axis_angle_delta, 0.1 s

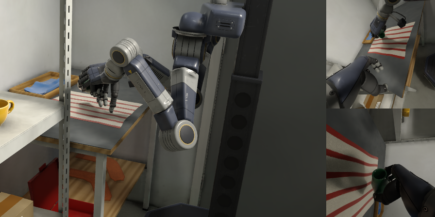R 492 67 93, 53 -44 -73, 65 76 1, 48, tips 15 16 124, 22 78 125, 4 80 125, -13 76 122, -27 77 109. L 313 332 133, 0 0 -100, -76 65 0, 43, tips 14 -18 124, 24 -76 126, 6 -76 125, -10 -40 66, -21 -39 60. Base. Camera -117 1441 569, 20 -92 -34, -96 -25 10

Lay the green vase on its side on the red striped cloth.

right position: -1.0 -1.4 -2.0; rotation: -0.99 0.14 -0.07 0.7; gripper: 3.4; thumb: 0.0 2.5 -0.5; index: -0.1 -1.6 -0.3; middle: 0.0 -0.8 -0.2; ring: 0.0 -0.2 -0.1; little: 0.0 0.0 0.0
left position: 0.0 0.0 0.0; gripper: 4.4; thumb: 0.0 0.0 0.0; index: 0.0 0.0 0.0; middle: 0.0 0.0 0.0; ring: 0.0 0.0 0.0; little: 0.1 0.0 0.0
base: 0.0 0.0 0.0
